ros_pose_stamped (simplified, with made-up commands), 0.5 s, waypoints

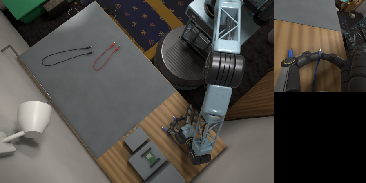R 614 303 27, -26 -64 -72, -96 11 26, 3, tips 0 -14 158, 30 118 163, 0 12 160, -30 125 157. Camera 831 188 1207, -13 -14 -98, -74 67 0
pose: {position: {x: 0.6143, y: 0.3030, z: 0.0272}, orientation: {x: 0.652, y: -0.659, z: 0.147, w: 0.345}}
gripper: {position: 0.0026}
thumb: {thumb_x: 0.0000, thumb_y: -0.0142, thumb_z: 0.1576}
index: {index_x: 0.0303, index_y: 0.1179, index_z: 0.1629}
middle: {middle_x: 0.0000, middle_y: 0.0116, middle_z: 0.1597}
ring: {ring_x: -0.0303, ring_y: 0.1252, ring_z: 0.1566}

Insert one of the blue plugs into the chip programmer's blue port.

pose: {position: {x: 0.6173, y: 0.2997, z: 0.0192}, orientation: {x: 0.627, y: -0.682, z: 0.132, w: 0.352}}
gripper: {position: 0.0027}
thumb: {thumb_x: 0.0000, thumb_y: -0.0144, thumb_z: 0.1575}
index: {index_x: 0.0303, index_y: 0.1211, index_z: 0.1597}
middle: {middle_x: 0.0000, middle_y: 0.0120, middle_z: 0.1599}
ring: {ring_x: -0.0303, ring_y: 0.1251, ring_z: 0.1567}
